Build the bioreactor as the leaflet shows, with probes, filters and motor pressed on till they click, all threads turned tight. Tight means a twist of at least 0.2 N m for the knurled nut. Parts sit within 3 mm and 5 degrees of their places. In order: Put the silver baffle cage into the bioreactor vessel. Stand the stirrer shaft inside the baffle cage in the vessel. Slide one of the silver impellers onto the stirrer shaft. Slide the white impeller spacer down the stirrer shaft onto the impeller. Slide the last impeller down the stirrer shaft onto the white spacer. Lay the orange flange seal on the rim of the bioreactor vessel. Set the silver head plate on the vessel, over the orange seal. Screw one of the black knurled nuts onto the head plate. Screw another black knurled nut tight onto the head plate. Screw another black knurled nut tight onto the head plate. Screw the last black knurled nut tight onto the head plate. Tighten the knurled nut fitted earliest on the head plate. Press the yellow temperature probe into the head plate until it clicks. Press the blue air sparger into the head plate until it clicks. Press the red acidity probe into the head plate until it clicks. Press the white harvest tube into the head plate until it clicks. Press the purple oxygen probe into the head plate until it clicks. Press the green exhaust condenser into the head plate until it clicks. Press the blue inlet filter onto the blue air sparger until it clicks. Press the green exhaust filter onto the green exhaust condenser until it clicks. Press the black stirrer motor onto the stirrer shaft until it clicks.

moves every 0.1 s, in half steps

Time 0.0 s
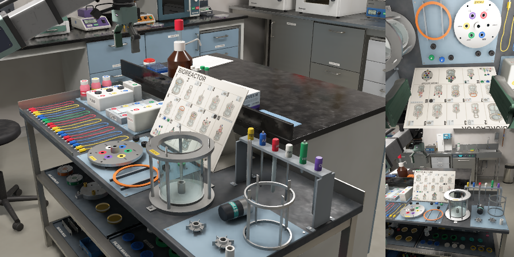C523 R443577596500600500441500581096e422530586

hold
R505504493
R516510484
R534520467
R553530448500502500500
R570540429500504500500
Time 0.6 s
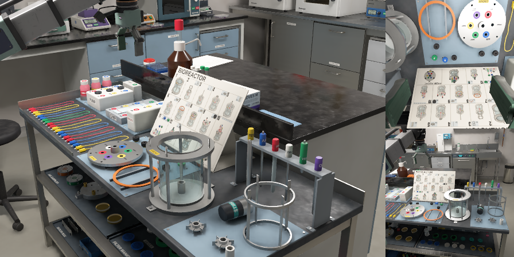C523 R446579593500600500441500581096e426532582

R585546415500506500500
R591548406500508500500
R597548403
R597548401500506500500
R596546399500506498500
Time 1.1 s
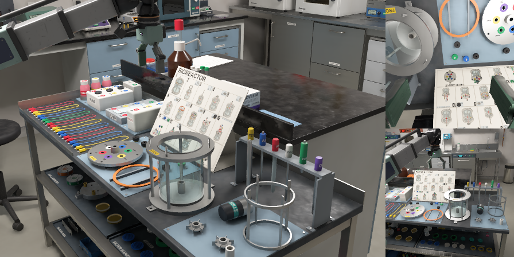C523 R465589574499600501444499583096e442539567

R596546399498508498500
R596544399498508498500
R596544399498508500500
R596544399500506500460
R596544399500506500500
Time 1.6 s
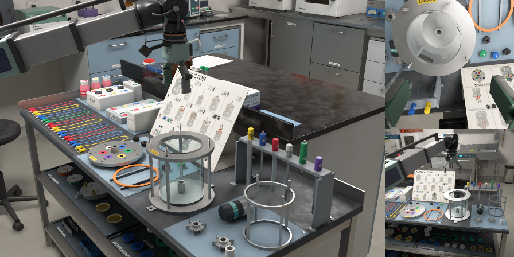C523 R482597556500600500448500586096e460547551

R596544399500506498500
R596544399500508498500
R596546399500508498500
R596546399500508500500
R596548399498506500500
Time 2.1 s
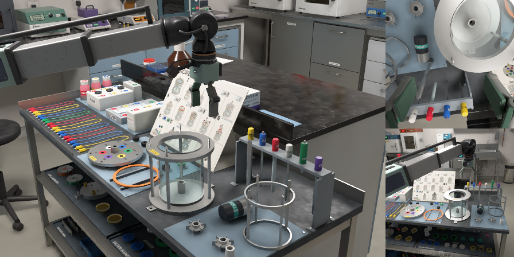C523 R503607534500600501453499588073e479554533

R594548399498506500500
R595552401500506498500
R593554402500508498500
R593558404
R591562404500508500500
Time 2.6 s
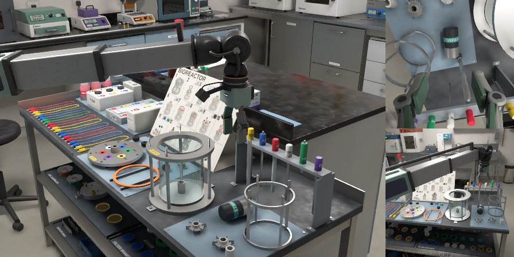C523 R522617514500600500457500590056e497563516

R591566406500506500500
R585570415500506500500
R574574427
R556566443498504500500
R539556460
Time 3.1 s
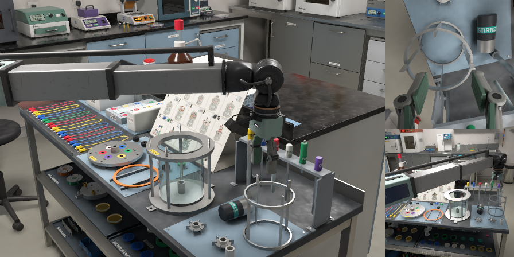C523 R538631498500600501460499592056e514575501

R523536476
R510520488500500498500
hold
hold
R500500500
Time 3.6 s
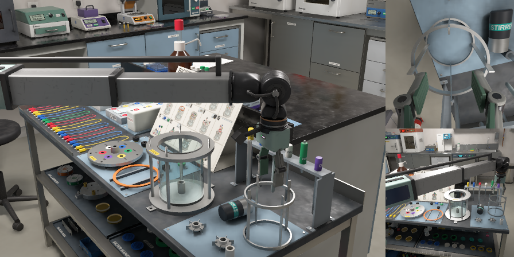C523 R541636495500600500461500592056e517579498

hold
R500504500
R500514502
R500530502
R500550502500502500500
R500564502
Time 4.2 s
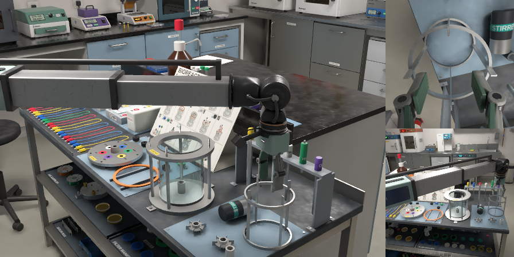C523 R541638495500600500461500592056e517583498

R500572502
R500570502
R500560500
R500546500500500500522
R500530500
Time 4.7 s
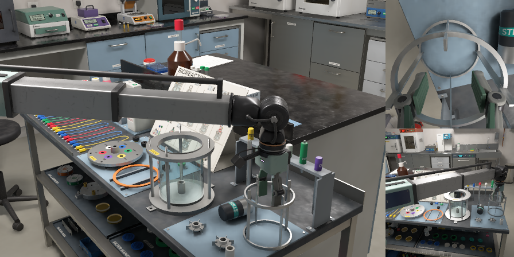C523 R541652495500600500461500592056e517594499

hold
hold
hold
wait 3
R500484500
R500464500
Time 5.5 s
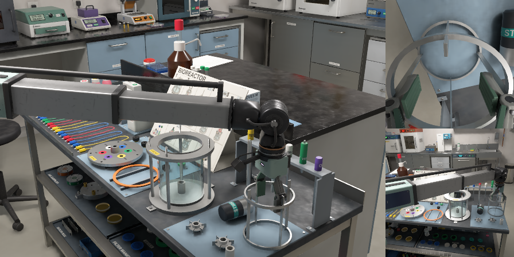C523 R541654495500600500461500592075e517596499

R494432503
R485404508500498500500
R471386520500494500500
R456376533500492500500
R442374545500490500500
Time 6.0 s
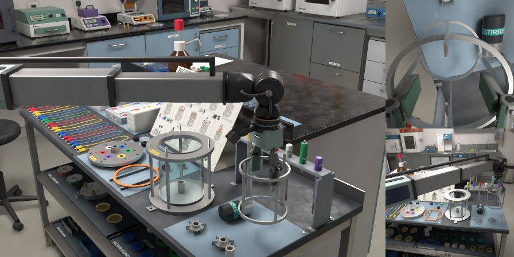C523 R537634498500600500459500591074e513580501

R433378552500490500500
R426384559500490500500
R423390566500490500500
R417394571500490500500
R414402573500490500500
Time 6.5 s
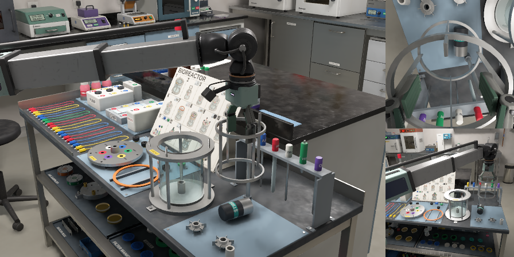C523 R522611511500600500452500588074e499559512

R410408578500488502500
R409416582500488502500
R406428587500488502500
R400442593500490500500
R397462598500490500500
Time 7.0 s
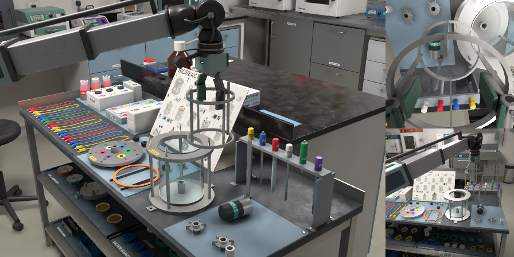C523 R505597526500600500446500584074e481546526

R395482600500490500500
R402506593500490500500
R415524581
R436534560
R459536540502498502500
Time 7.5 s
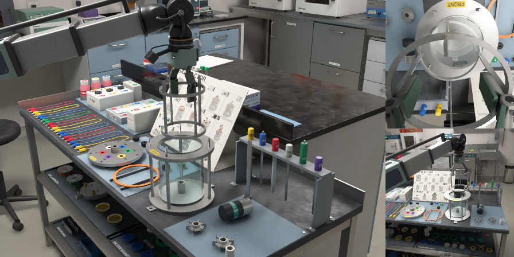C523 R487598543500600499442501581074e462547542

R479524521
hold
R496504503
hold
hold
hold
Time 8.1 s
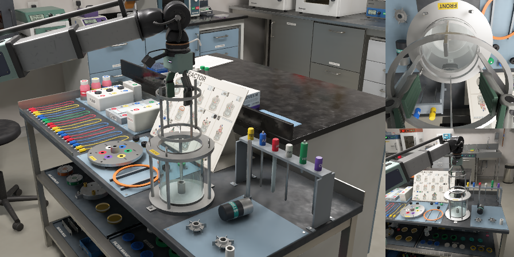C523 R484601546500600500441499581074e460550544

R500514502
R500530502
R500548502
R500560502498498498500
R498566502
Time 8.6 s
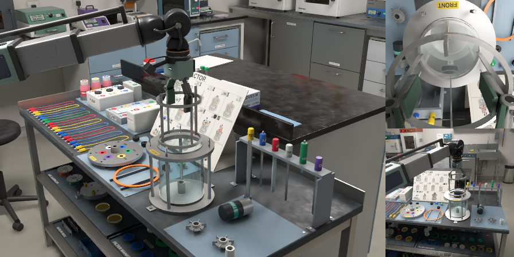C523 R484607546500600500441500581074e460555544

R500572502
R500582500500500500500
R500596500
R500606500
R498612500
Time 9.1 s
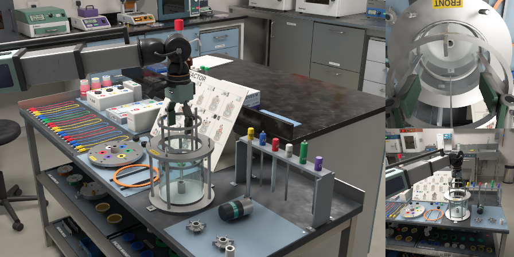C523 R484625546500600500441500581074e459570544

R500612500
R500606498
R500590500
R498570500
R498550500
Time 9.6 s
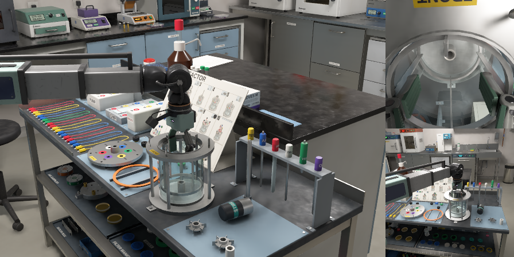C523 R484645546500600500441500581074e459587544

R500536500
R500524500
hold
R500502500
hold
hold
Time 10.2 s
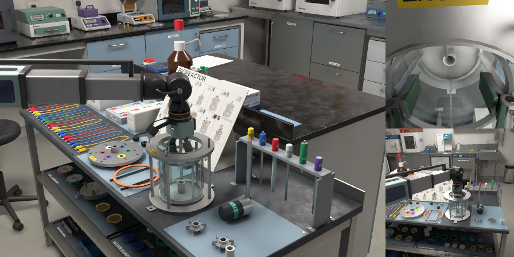C523 R484650546500600500441500581075e459592544

R500502500500500500490
R500502500500500500490
R500502500500500500490
R500502500500500500490
R500500500500500500496
hold
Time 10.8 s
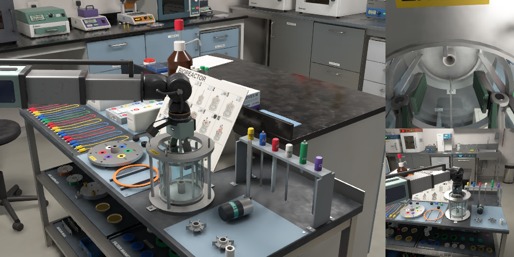C523 R484650546500600500441500581060e459592544

hold
hold
R500484500
R500466500
R500436500
R500412500
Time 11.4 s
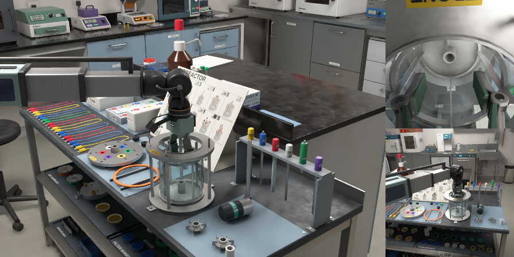C523 R484646546500600500441500581060e459588544

R504390499
R512374496
R537376489
R566388478
R595408470
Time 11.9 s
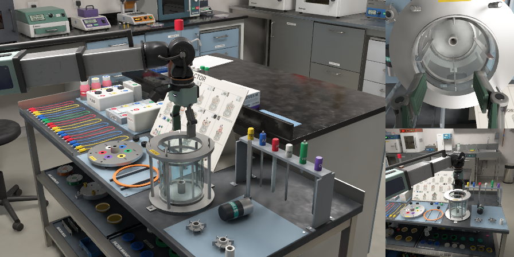C523 R488623545500600500441500581060e464568543

R612424463500500500475
R623442460
R627456459
R633476458
R631492457
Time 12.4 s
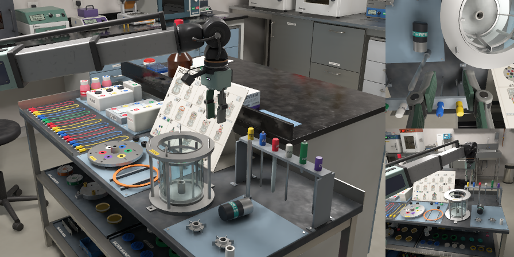C523 R512611537500600500441500581035e487557536

R620516460
R602534467
R573542477
R546542485
R523528493
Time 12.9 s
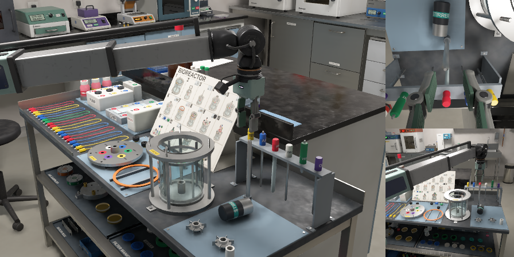C523 R531616531500600500441500581035e507562531

hold
hold
hold
hold
R500518500
R500536500
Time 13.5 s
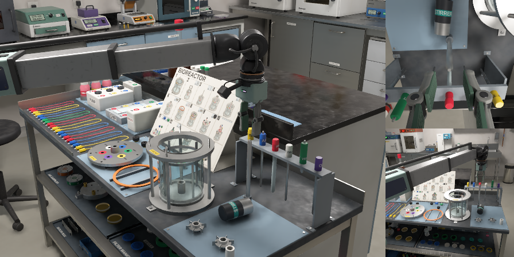C523 R532618531500600500441500581035e508564531

R500560500
R500576500
R500582500
R500582500
R500572498
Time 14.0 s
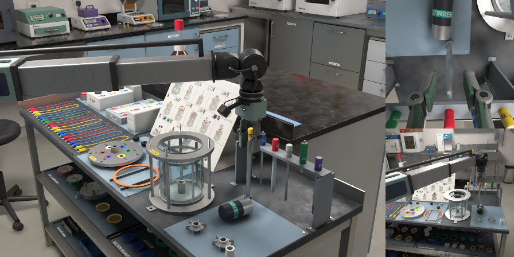C523 R532632531500600500441500581035e508576531

R500558498
R500538500
R500518500
hold
R500502500500500500465
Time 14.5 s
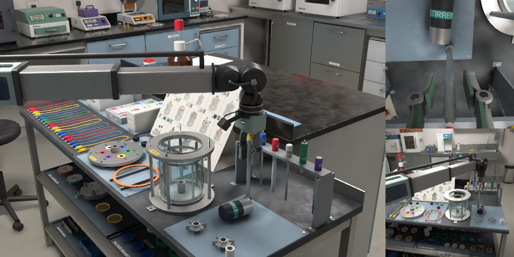C523 R532640531500600500441500581035e507583531

R500500500
hold
hold
hold
hold
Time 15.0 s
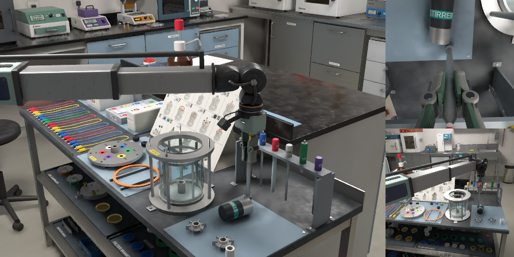C523 R532640531500600500441500581011e507583531

R500500500
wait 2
R500484500
R500464500
R500432500
R496404503
R488380512
